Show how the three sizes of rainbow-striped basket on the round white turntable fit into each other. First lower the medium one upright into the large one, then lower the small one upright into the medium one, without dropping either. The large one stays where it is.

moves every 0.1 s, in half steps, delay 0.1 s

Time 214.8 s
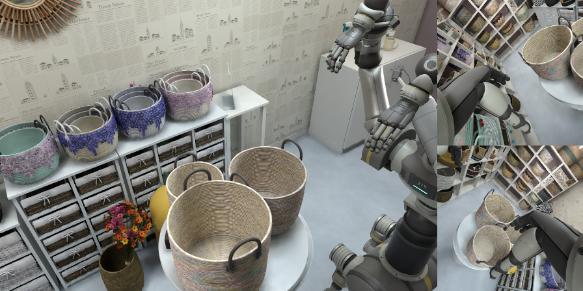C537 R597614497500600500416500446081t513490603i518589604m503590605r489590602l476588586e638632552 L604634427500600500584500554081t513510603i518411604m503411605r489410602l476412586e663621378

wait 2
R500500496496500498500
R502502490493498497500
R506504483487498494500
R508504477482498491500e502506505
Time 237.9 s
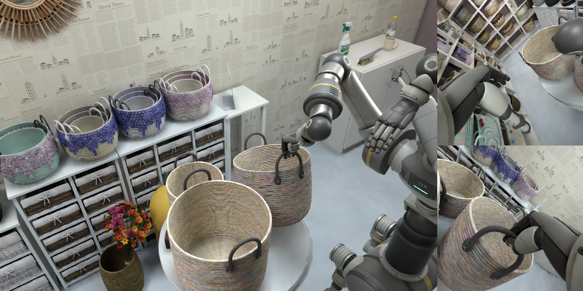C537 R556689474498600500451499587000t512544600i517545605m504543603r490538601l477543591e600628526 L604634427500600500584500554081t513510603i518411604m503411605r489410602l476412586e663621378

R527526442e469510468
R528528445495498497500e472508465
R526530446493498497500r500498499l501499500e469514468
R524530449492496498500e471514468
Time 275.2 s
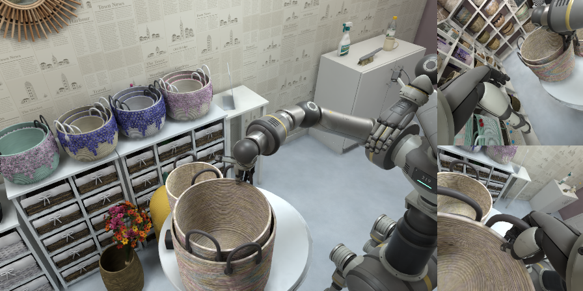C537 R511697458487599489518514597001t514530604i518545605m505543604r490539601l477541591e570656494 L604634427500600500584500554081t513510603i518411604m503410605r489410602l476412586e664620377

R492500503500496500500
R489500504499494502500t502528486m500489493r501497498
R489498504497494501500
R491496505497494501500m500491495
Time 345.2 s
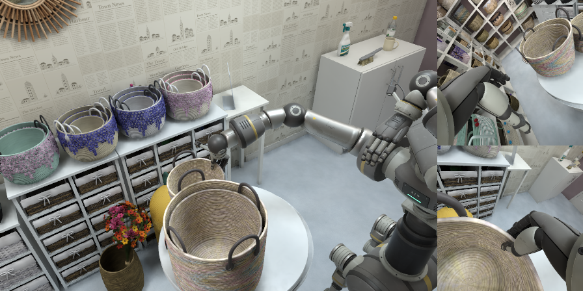C537 R488732518470595494542519589001t513533605i518547606m504546605r489541602l476542592e566673520 L604645427500600500584500554081t513510603i518411604m503410605r489410602l476412586e652633373

R514460513497494501500e520488534
R516456514497494501500e519492535
R516454517496494503500e521486534
R515458516496494503500e523484531
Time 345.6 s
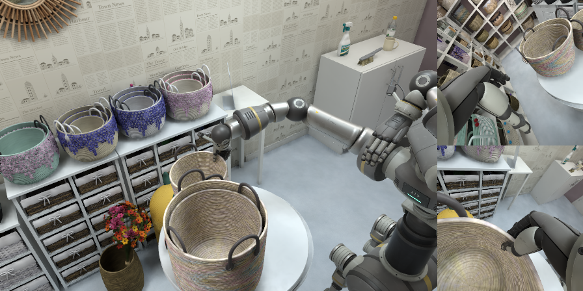C537 R491724521470595492538520590001t513533605i517547606m502546605r490541602l476542592e570670526 L604645427500600500584500554081t513510603i518411604m503410605r489410602l476412586e652633373

R514466513497494501500e517492526
R507480508
hold
R501496498t503534480r501495497
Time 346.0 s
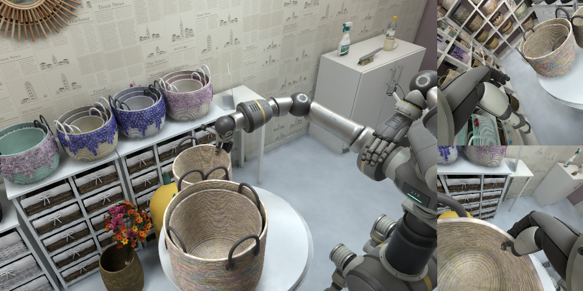C537 R493718523470595490535520591001t513533605i517548606m502546605r490541602l476542592e573668531 L604644427500600500584500554081t513510603i518411604m503410605r489410602l476412586e652633373

hold
R500496500496500503500
hold
R502490505
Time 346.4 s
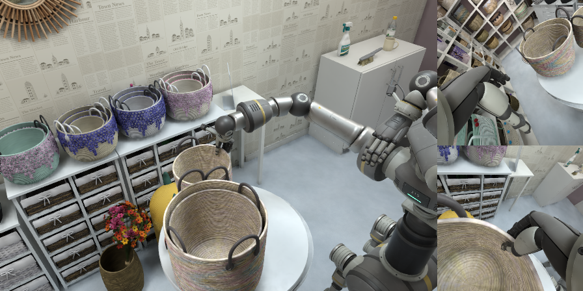C537 R493718523469595490535521591001t513533605i517547606m502546605r489541602l476542592e573668531 L604645427500600500584500554081t513510603i518411604m503410605r489410602l476412586e652633372

R506476511496496503500
R509454522496494503500
R513434533496492505500
R517422534496492505500
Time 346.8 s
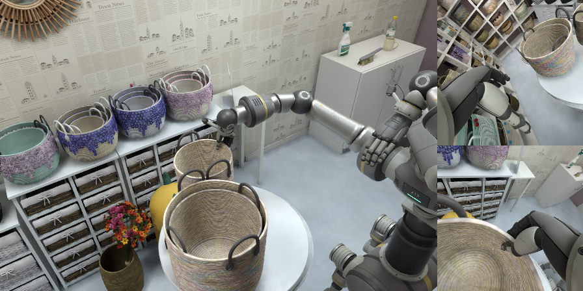C537 R494711527469594488532522592001t513533605i517547606m502546605r489541602l476542592e575667534 L603645427500600500584500554081t513510603i518411604m503410605r489410602l476412586e652633372

R521416530496492505500t503534480i498477488r501496498
R525414518496490505500
R526410510494488504500
R530408503494488504500
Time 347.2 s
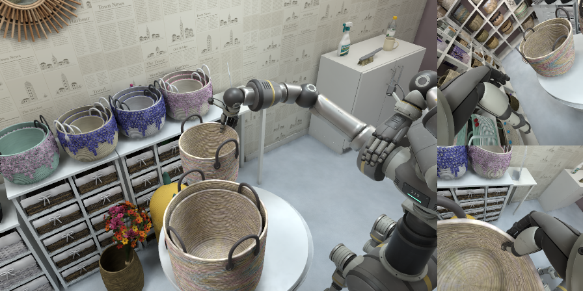C537 R499693532467593483524525594001t513533605i518547606m502546605r489541602l476542592e581664539 L603645427500600500584500554081t513510603i518411604m503410605r489410602l476412586e652633372

R529408498494488504500e526458501
R530408497495488502500e532438489
R531404499495488502500e534434483
R532400497494488504500
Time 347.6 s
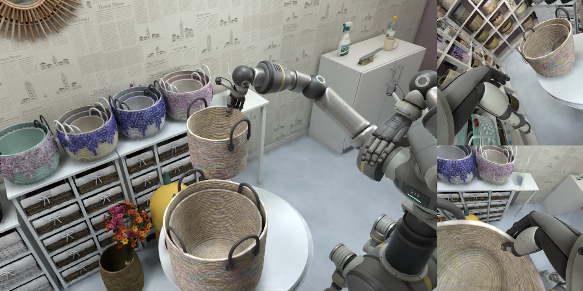C537 R505674532468592478515528595001t513533605i519547606m502546605r489541602l476542592e587655539 L603645427500600500584500554081t513510603i518411604m503410605r489410602l476412586e652633372

R531402495494488504500
R531406481494488504500
R529410463494484504500
R525422441494484504500
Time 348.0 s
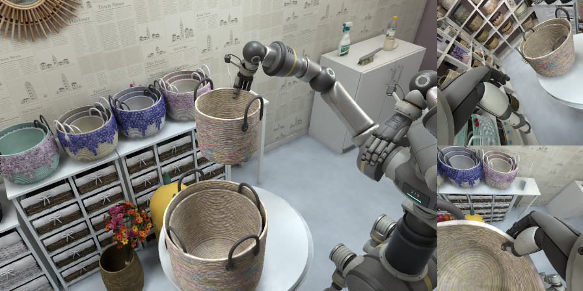C537 R512653529468591472506531595001t513532605i519547606m502546605r489541602l476542592e593645535 L603645427500600500584500554081t513510603i518411604m503410605r489410602l476412586e652633372

R520446421492484503500
R509470407492486503500
R502488402491488505500
R497500399491488505500
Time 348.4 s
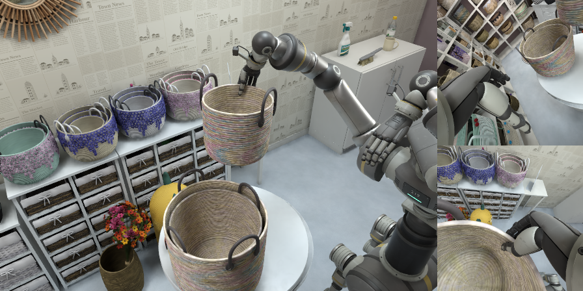C537 R515643511470589465494535594001t513532605i519547606m502546605r489542602l476542592e594638528 L604645427500600500584500554081t513510603i518411604m503410605r489410602l476412586e652633372

R493504402492486503500
R484508406492488503500
R475512413494492504500
R467514420494492504500
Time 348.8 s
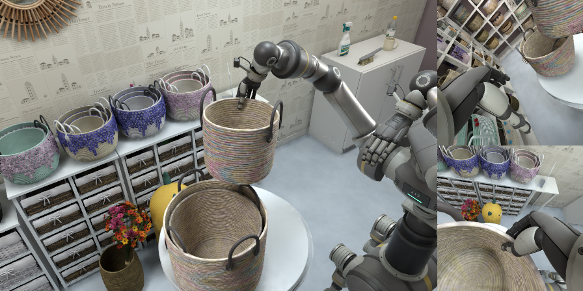C537 R513645490471586459485538591001t513532605i519546606m502546605r489542602l476542592e591636521 L604645427500600500584500554081t513510603i518411604m503410605r489410602l476412586e652633373

R463516427494494504500
R468514441495494502500
R475510455496496503500
R483504470496496503500
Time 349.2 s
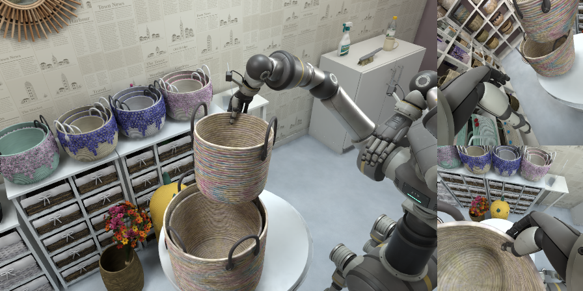C537 R506648475472585456480540590001t513532605i519547606m502546605r489542602l476542592e586637509 L604645427500600500584500554081t513510603i518411604m503410605r489410602l476412586e652633373

R493500488t503534481i497477488m502491496r501494497
hold
hold
hold
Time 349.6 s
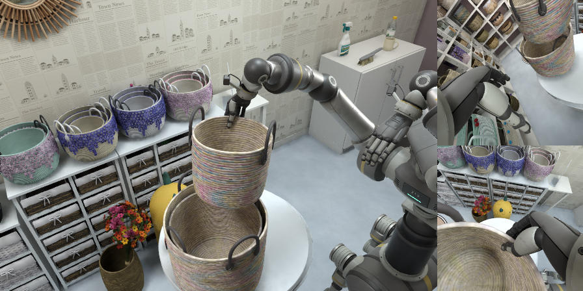C537 R504649472472585456479540589001t512532605i518546606m504546605r489542602l476542592e584637506 L604645427500600500584500554081t513510603i518411604m503410605r489410602l476412586e652633373

R502498501496500498500m500492496
R496502494
R486508482496502500500
R477516474494504499500
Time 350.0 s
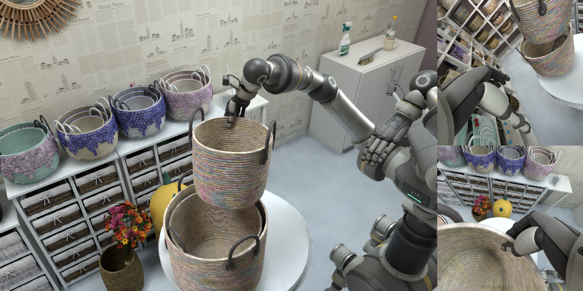C537 R503649471472585455479540589001t512532605i518546606m504546605r489542602l476542592e584637505 L604645427500600500584500554081t513510603i518411604m503410605r489410602l476412586e652633372

R473522468492504498500e469526472
R472528469495502497500e466532473
R474540475499500497500e472528480
R477548478504498497500t504534481r502493496e476528486
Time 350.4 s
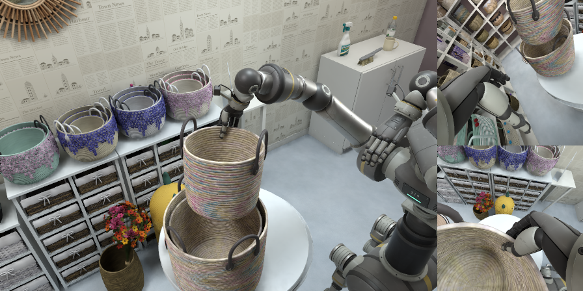C537 R497655465472584454482543589001t512532605i518546606m504546605r489542602l476542592e578642499 L603645427500600500584500554081t513510603i518411604m503410605r489410602l476412586e652633372

R480556482505496498500
R477566483506494496500
R478572481508494497500
R478574481508494497500
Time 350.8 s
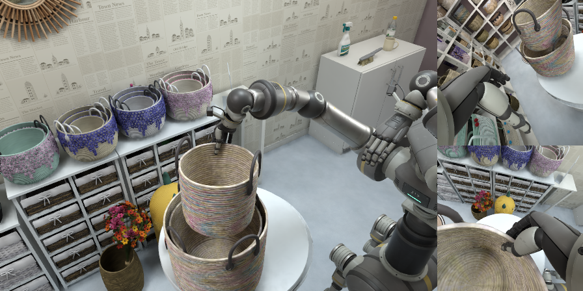C537 R493669460476588458480538590001t512532605i518546606m504546605r490542602l476542592e573648496 L604645427500600500584500554081t513510603i518411604m503410605r489410602l476412586e652633372

R482576483508494497500
R484578483507494499500
R485580484505494498500
R487580485505494498500e478538501
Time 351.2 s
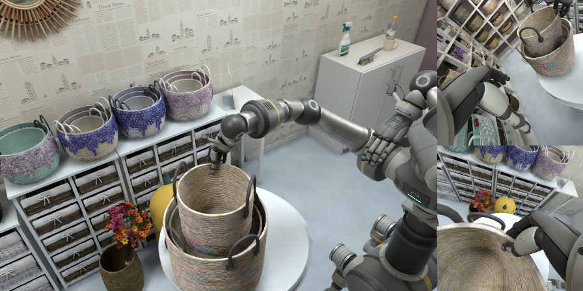C537 R489686457479591464476531592001t512532605i518546606m504546605r490542602l476542592e569653494 L604645427500600500584500554081t513510603i518411604m503410605r489410602l476412586e652633373

R488580483505496498500e478542496
R490576484504496500500
R492570483503496499500e482534491
R494562484502496496500e483536490
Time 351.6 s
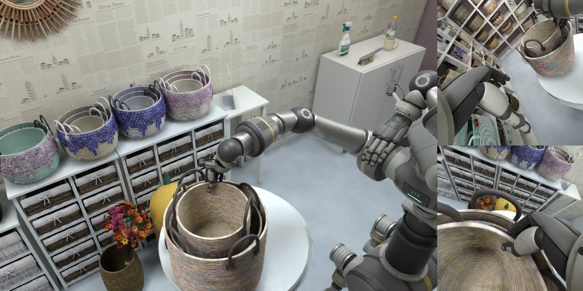C537 R486703453481593468473526593001t512532605i518546606m504546605r490542602l476542592e565661493 L603645427500600500584500554081t513510603i518411604m503410605r489410602l476412586e652633373

R493550486501496498500e486530491
R495532491500498500500
hold
R502498501498500499500
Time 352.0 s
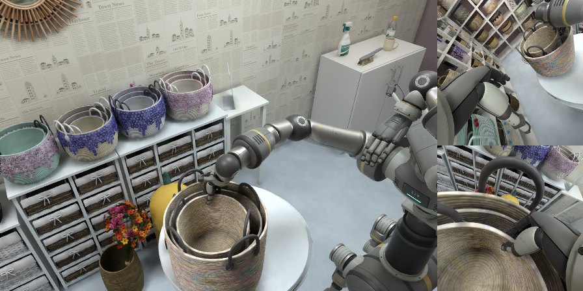C537 R485713451483594470472524593001t512532605i518546606m504546605r490542602l476542592e562667491 L603645427500600500584500554081t513510603i518411604m503410605r489410602l476412586e652633372

Rt505534481i498476487r501494497
hold
R500506500
R503518499499500502500
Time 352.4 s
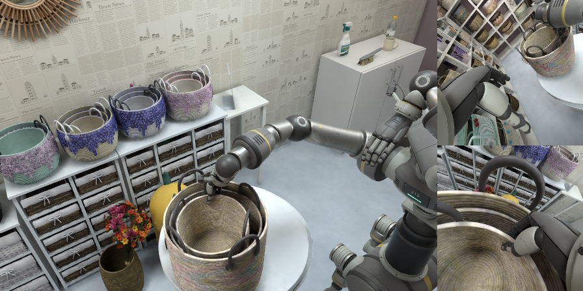C537 R485714451483594470472524593001t513532605i517546606m504546605r490542602l476542592e562667490 L603645427500600500584500554081t513510603i518411604m503410605r489410602l476412586e652633372

R504530497501498503500
R503536495501498503500
R503534495502498501500
R502532496502500501500
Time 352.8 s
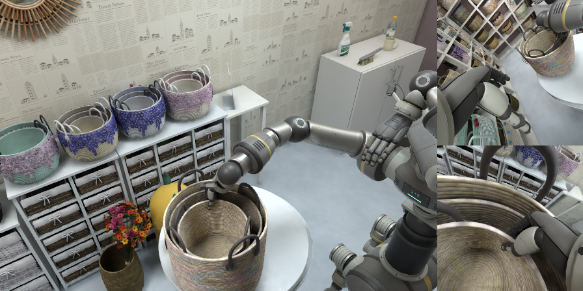C537 R485720450482594472470522593001t513532605i517546606m504546605r490542602l476542592e562669491 L603645427500600500584500554081t513510603i518411604m503410605r489410602l476412586e652633372

R501526498
R501520498500500500500
R501514498
hold
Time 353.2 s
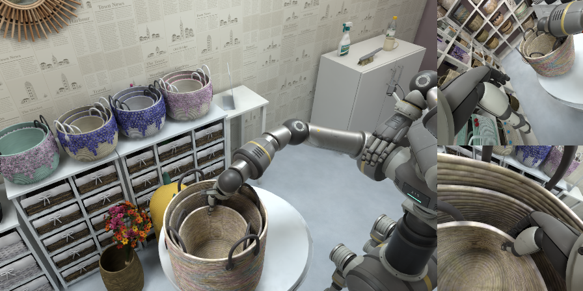C537 R485726450481595474470520593001t513532605i517546606m504546605r490542601l476542592e561671490 L604645427500600500584500554081t513510603i518411604m503410605r489410602l476412586e652633372

hold
R500498500
hold
R500500500
R500502500
R499504502
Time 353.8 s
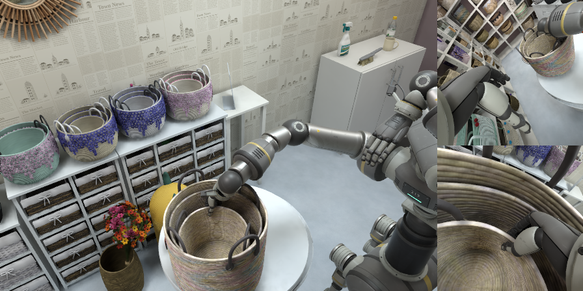C537 R485727449481595474470520593001t513532605i517546606m504546605r490542601l476542592e561672490 L604645427500600500584500554081t513510603i518411604m503410605r489410602l476412586e652633372

R499504502
hold
hold
hold
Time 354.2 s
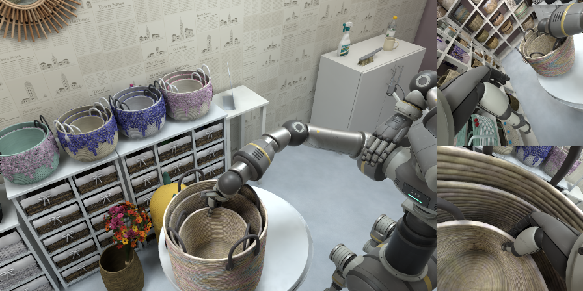C537 R485728450481595474470520593001t513532605i517546606m504546605r490542601l476542592e561672490 L604645427500600500584500554081t513510603i518411604m503410605r489410602l476412586e652633372

R500500500500500500500t502518493i499487495m500496499r500498499
Rt500501500i500499500m500499500r500499500
Rt500499500i501500500m500501500r500501500l500501500
R502500501i501501500
Rt500500499m500501499r500501500l500502500
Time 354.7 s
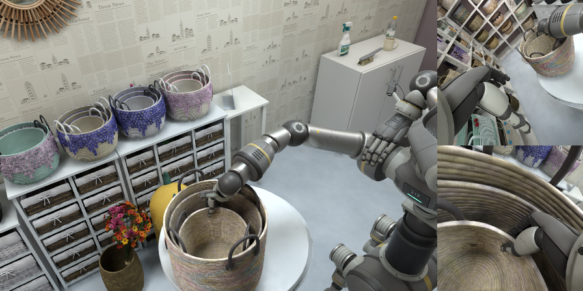C537 R485728450481595474470520594004t513530605i517547606m504547605r490542602l476543592e561672490 L604645427500600500584500554081t513510603i518411604m503410605r489410602l476412586e652633372

R500500500500500500500i500501499m500501499r500501500l500502500
Rt500496500i500504499m500505500r500505500l500505500
Rt500492500i500508499m500510500r500510500l500511500
Rt500494500i500508499m500510500
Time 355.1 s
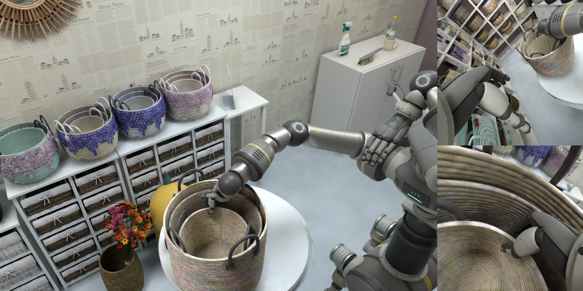C537 R485728450481595474470519594008t513529605i517550606m504549605r490545602l476545592e561673490 L604645427500600500584500554081t513510603i518411604m503410605r489410602l476412586e652633372

Ri500506499m499510500r500508500l500506500
R499498506i500501500r500504500l501505500
Ri500498501m499506500
R499488506i500496501
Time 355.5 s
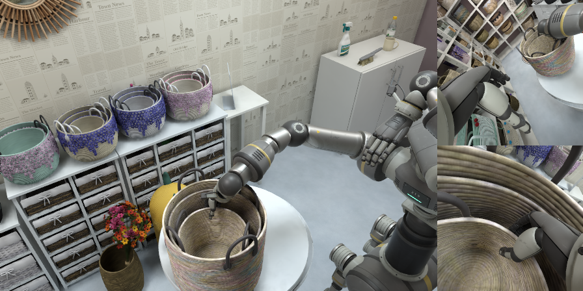C537 R485728449481595474470520593022t513523605i517559605m504557605r490556602l476555592e561673490 L604645427500600500584500554081t513510603i518411604m503410605r489410602l476412586e652633372

R500470504i500495500
R501452503i500500499m500499501
R502442501i500498499m500497501
R502436501t500498500i500499500r500502500l500501500
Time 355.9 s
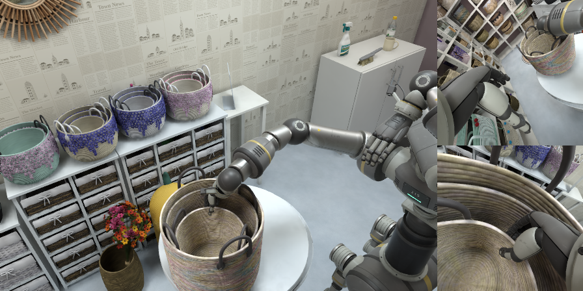C537 R485723450481595474470520593023t513523605i518557606m503560605r490556602l477558592e561670490 L604645427500600500584500554081t513510603i518411604m503410605r489410602l476412586e652633373

R504434502497500501500i500499500m500499500
R505428504495500502500t500497500i500503500m500502500r500503500l500503500
R506418510495500502500
R509410513495500502500t500498500m500502500r500502500l500503500
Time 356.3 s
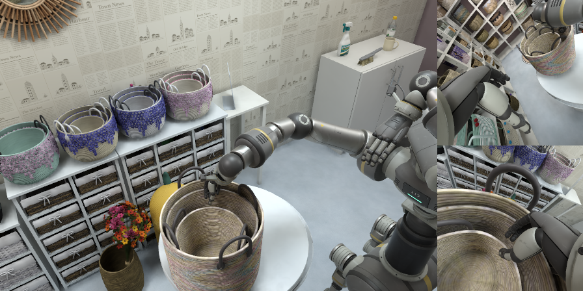C537 R486708450480594472470521593024t513521605i518557605m503558605r489558602l477559592e564664490 L604645427500600500584500554081t513510603i518411604m503410605r489410602l476412586e652633372

R513406515495500502500t500496500i500503500m500503500r500504500l500504500
R517404521495500502500t500497500r500502500l500502500
R521404530495500502500t500495500i500505500m500505500r500505500l500505500
R528418549495502502500t500498500i500502500m500502500r500501500l500502500
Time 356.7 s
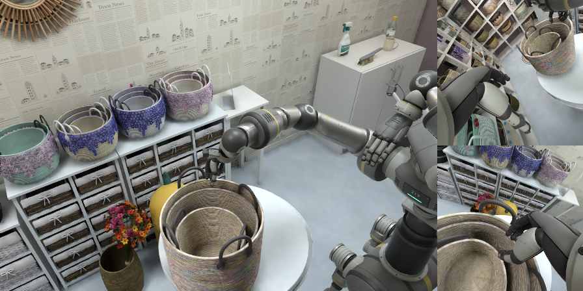C537 R488688454479593468470525592031t512518605i518561605m503561606r489562602l477563592e567656493 L604645427500600500584500554081t513510603i518411604m503410605r489410602l476412586e652633372

R537442571495506502500t500496500i500504500m500504500r500504500l500504500
R545466588495508502500t500498500i500501500m500501500r500502500l500501500e525492602
R546484595496508500500t500495500i500505500m500504500r500505500l500504500
R545494596496508500500t500498500i500502500m500502500r500502500l500502500
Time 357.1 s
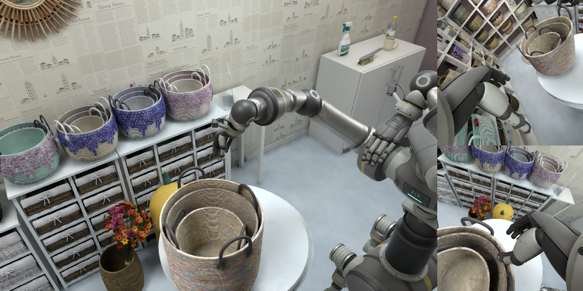C537 R496674467476591466473528592038t512514605i518565605m503565606r489565602l477567592e573651508 L604645427500600500584500554081t513510603i518411604m503410605r489410602l476412586e652633372

R547496597496508500500t500496500i500504500m500505500r500504500l500505500
R546494595496508500500t500498500i500501500m500502500r500501500l500502500
R544496589496508500500t500496500i500504500m500504500r500504500l500503499e542508575
R538498575498508499500t500498500i500502500m500501500r500502500e544502561
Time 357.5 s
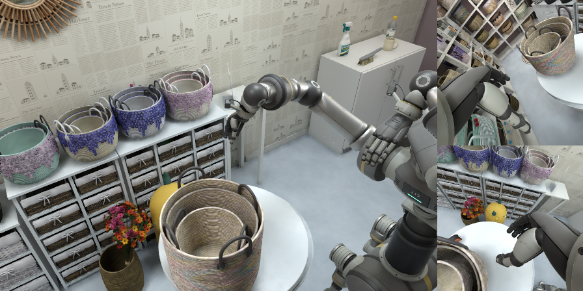C537 R506673488474589464478531592046t512510605i518568605m503569606r489569602l477572592e580655530 L604645427500600500584500554081t513510603i518411604m503410605r489410602l476412586e652633372

R529496556498506499500t500497500i500503500m500502500r500503500l500503500e534498540
R515498534e522498524
R505500513
hold
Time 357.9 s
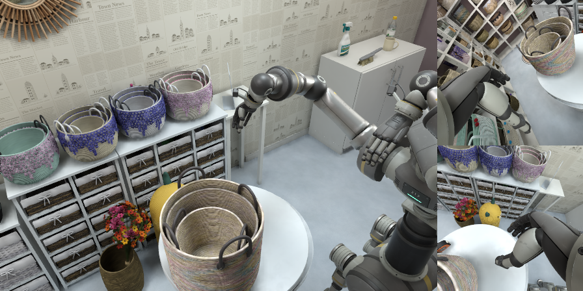C537 R512672501472589463482533593051t512507605i518571605m503571606r489572602l477575592e587655540 L604645427500600500584500554081t513510603i518411604m503410605r489410602l476412586e652633372

Rl500501500
R500500500
R501508503l500499500
R503526508504500497500t500501500
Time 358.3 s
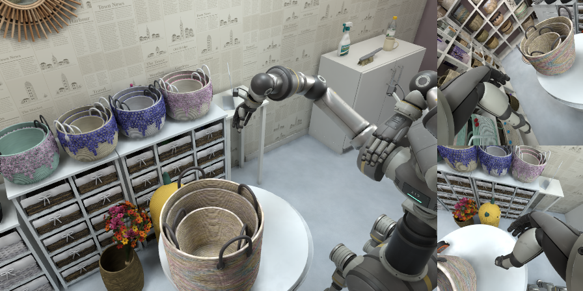C537 R512673501472589463482533593052t512507605i518572605m503571606r489572602l477575592e588655540 L604645427500600500584500554081t513510603i518411604m503410605r489410602l476412586e652633372

R502550514507500494500i500499500m500499500r500499500l500499500
R502574519510498494500t501508500i500496500m501497500l500501499
R503592521512498493500t500502500i500498500m500499500r500498500l500502499
R506602525513500491500t501507500i500496500m500497500l499502499
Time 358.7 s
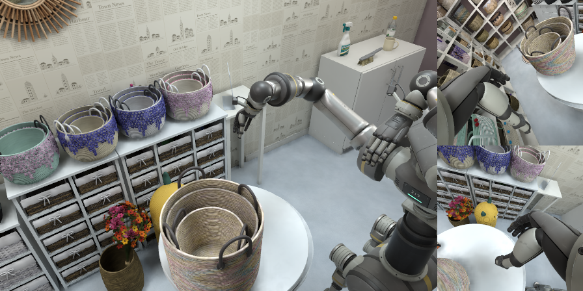C537 R513683504475591467482529594049t512509605i518570605m503570606r489572602l478570593e587660543 L604645427500600500584500554081t513510603i518411604m503410605r489410602l476412586e652633372

R505606527513500491500t500499500i500499500m500499500r500498500l499501499
R505606527513498491500l499501499
R506606525514498489500l499502499
R507606523514498489500r500499500l499502498
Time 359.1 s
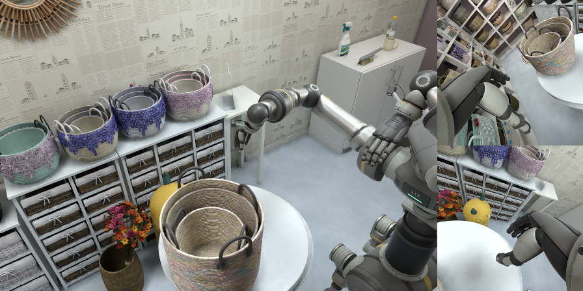C537 R514705510482595477483520596044t513511605i518568605m503569606r489570602l478569593e586670548 L604645427500600500584500554081t513510603i518411604m503410605r489410602l476412586e652633372

R505606522516500490500t500500499m500499500r500499500l499502499
R505608522515500492500
R505608518513498491500l500501499
R505608513511498490500l500500499
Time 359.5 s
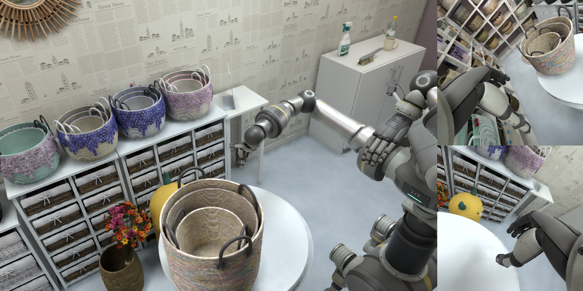C537 R516729515489599487484511598045t513511604i518568605m503568606r489569602l477570592e584677549 L604645427500600500584500554081t513510603i518411604m503410605r489410602l476412586e652633372

R506608511512500493500t500500501
R505608509512500493500
R504604506511498492500
R502598505507498494500
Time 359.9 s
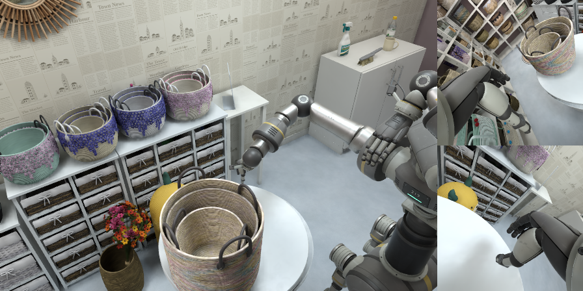C537 R517752518496600497484503599045t513511605i518568605m503568606r489569602l477570591e579679544 L604645427500600500584500554081t513510603i518411604m503410605r489410602l476412586e652633372

R501584503504500497500
R499562502
R500538500
R502516501
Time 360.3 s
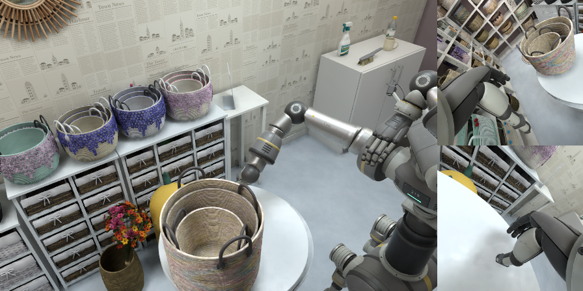C537 R517771519499600500483500599044t513511605i518568605m503568606r489569602l477570591e572681536 L604645427500600500584500554081t513510603i518411604m503410605r489410602l476412586e652633373

hold
hold
R500502500
R498506499
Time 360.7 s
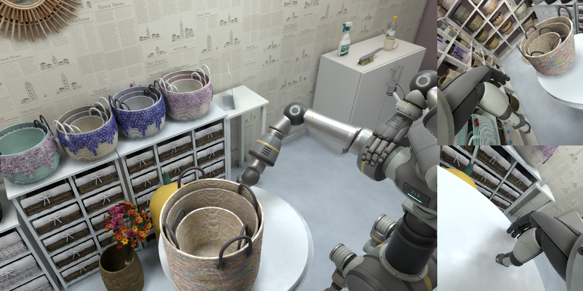C537 R518773519499600500483500599044t513511605i518568605m503568606r489569602l477570591e572682535 L604645427500600500584500554081t513510603i518411604m503410605r489410602l476412586e652633372

R498508499
R500510500
R500510500
R500510500
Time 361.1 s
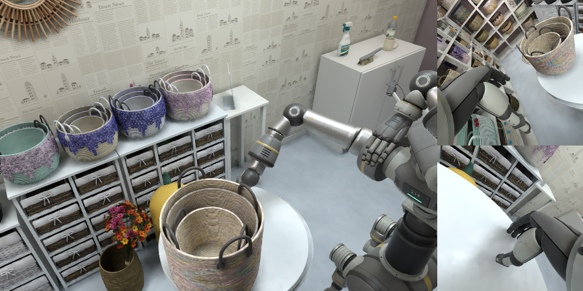C537 R517774519499600500483500599044t513511605i518568605m503568606r489569602l477570591e571683534 L604645427500600500584500554081t513510603i518411604m503410605r489410602l476412586e652633372

R500510500
R500510500
R500510500
R500500500
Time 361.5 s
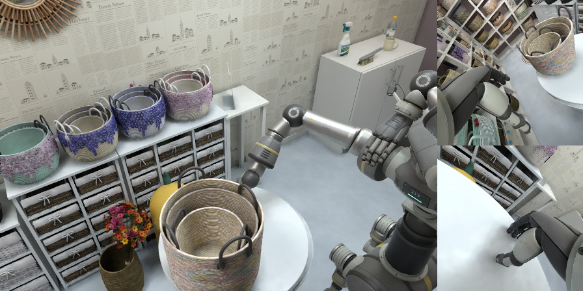C537 R517776519499600500483500599044t513511605i518568605m503568605r489569602l477570591e571683534 L604644427500600500584500554081t513510603i518411604m503410605r489410602l476412586e652633373

hold
hold
hold
hold
